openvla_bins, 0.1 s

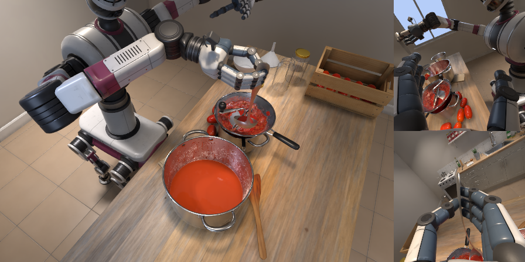R 147 -135 580, 91 39 -16, -41 89 -18, 0, tips 0 -7 144, 23 6 146, 0 7 146, -23 8 146. L 120 -462 975, -64 63 -44, -69 -21 70, 126, tips 0 76 145, 23 -74 147, 0 -74 147, -23 -74 147. Camera 869, 1 -63 -77

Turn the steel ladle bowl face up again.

117 141 120 136 131 129 0 128 128 128 128 128 128 128 128 128 128 128 128 128 128 128 128 128 128 255 128 128 128 128 128 128 128 128 128 128 128 128
